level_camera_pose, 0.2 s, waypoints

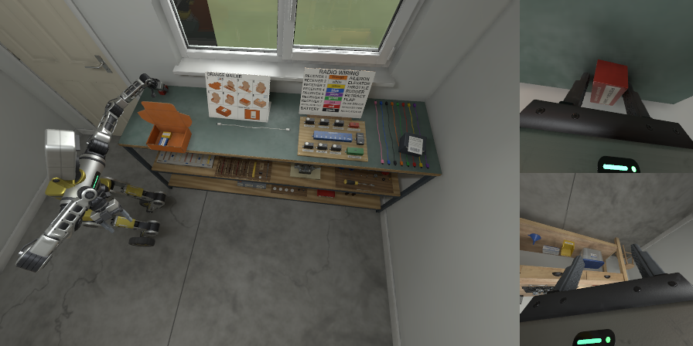R -715 1030 243, 29 85 -44, 83 1 56, 80. L -800 1215 1317, 9 88 46, -98 -1 21, 56. Base. Camera 1233, -4 90 44, 100 5 0
R321758311529585456583501556080 L300804579509588546402499521056 B500500500

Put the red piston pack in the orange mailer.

L300804579509588546402499521053
